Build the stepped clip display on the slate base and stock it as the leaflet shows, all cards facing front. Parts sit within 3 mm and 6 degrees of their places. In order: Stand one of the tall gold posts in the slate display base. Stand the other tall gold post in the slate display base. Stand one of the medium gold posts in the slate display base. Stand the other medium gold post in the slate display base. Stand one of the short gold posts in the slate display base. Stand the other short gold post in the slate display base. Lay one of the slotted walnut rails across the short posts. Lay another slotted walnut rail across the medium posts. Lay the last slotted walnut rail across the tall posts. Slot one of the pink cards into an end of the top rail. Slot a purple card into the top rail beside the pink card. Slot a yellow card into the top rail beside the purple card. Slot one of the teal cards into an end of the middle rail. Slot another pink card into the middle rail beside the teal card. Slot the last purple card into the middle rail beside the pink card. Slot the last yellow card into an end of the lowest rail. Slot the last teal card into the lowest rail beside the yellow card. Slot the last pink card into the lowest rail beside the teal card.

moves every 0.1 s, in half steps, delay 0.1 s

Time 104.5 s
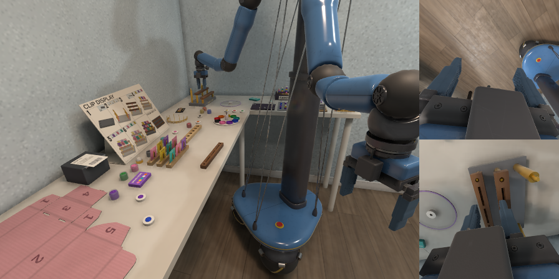C525 R477586663500600501409500540036e526538600 L574583337500600500466500594094e583534416

R510504393
R509504391
R508504392497498499504
R508504392
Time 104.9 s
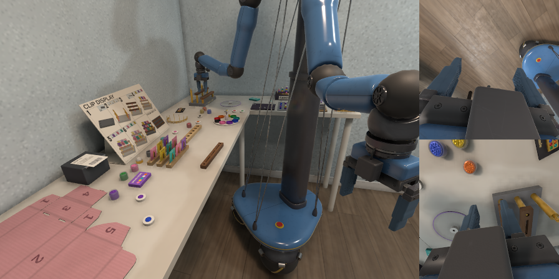C525 R479587639500600501409499541039e534545583 L574583337500600500466500594094e583534416

R508504394
R508504394
R509504391
R509504391
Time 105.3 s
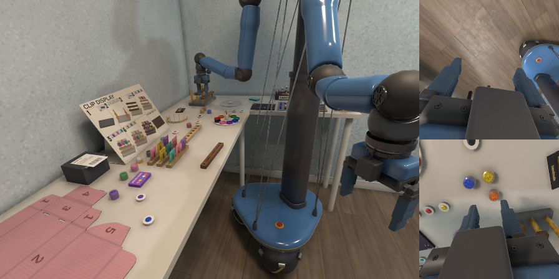C525 R481587615500600501408500540040e545548571 L574583337500600500466500594094e583534416

R508504394498500501503
R508504394
R508504394
R506502395
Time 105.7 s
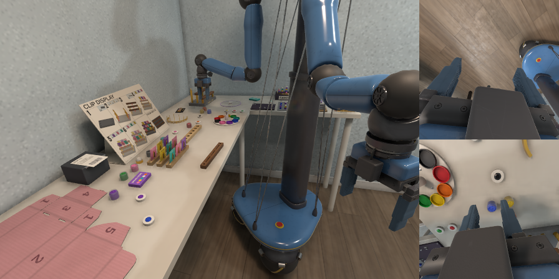C525 R483588592500600501408500540040e556548565 L574583337500600500466500594094e583534416

R506502395
R508504392
R508504392
R508504392
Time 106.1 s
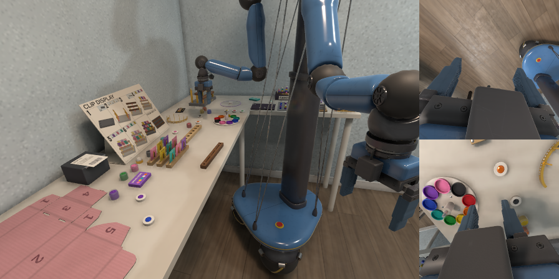C525 R485588568500600501408500540043e563548566 L574583337500600500466500594094e583534416

R508504392498498501503
R506502393
R506502393497500499504
R508504392
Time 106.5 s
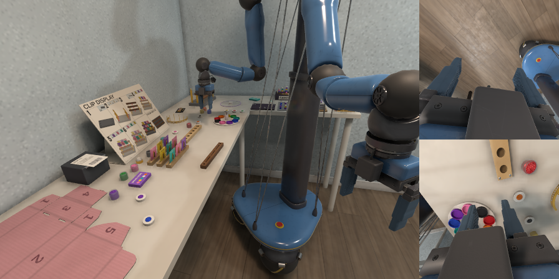C525 R487589545499600501408499539043e561548570 L574583337500600500466500594094e583534416

R507502390
R507502390
R506504393
R508504392
